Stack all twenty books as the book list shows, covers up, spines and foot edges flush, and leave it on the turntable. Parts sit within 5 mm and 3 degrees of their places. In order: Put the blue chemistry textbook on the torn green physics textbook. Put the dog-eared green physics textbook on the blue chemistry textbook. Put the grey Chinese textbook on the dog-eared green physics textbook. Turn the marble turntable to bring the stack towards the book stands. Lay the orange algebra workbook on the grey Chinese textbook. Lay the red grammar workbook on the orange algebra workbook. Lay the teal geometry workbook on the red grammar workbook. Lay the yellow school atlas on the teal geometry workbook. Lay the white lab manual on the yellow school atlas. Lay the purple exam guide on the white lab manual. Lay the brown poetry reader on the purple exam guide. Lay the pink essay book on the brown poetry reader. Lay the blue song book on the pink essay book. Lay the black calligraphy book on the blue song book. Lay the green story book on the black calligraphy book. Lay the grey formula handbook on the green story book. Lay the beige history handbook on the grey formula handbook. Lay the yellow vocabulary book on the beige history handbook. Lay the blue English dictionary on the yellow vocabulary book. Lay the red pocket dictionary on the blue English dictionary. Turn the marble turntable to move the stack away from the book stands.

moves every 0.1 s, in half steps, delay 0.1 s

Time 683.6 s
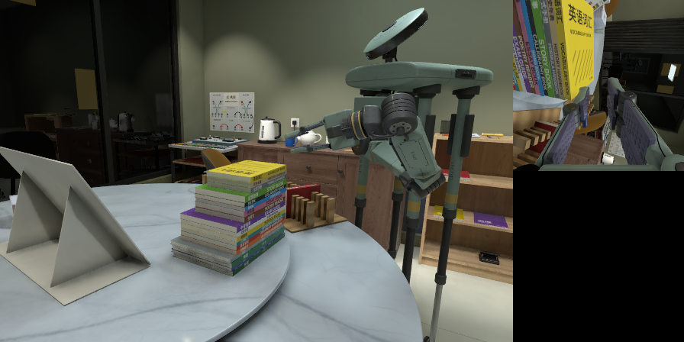C513 R526527457419533549472405517026e624556484

R477520613483500473500
R476524615483500473500
R475526614483500473500
R476530611483500473500
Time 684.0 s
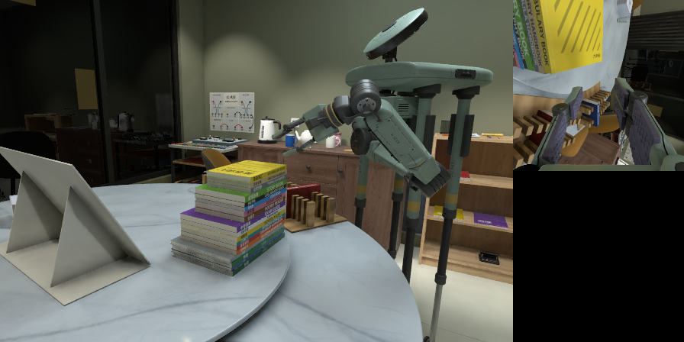C513 R521531481427553544454415527044e629556484

R474534612485500472500
R473536610485502472500
R474538612483502473500
R473538610483500473500
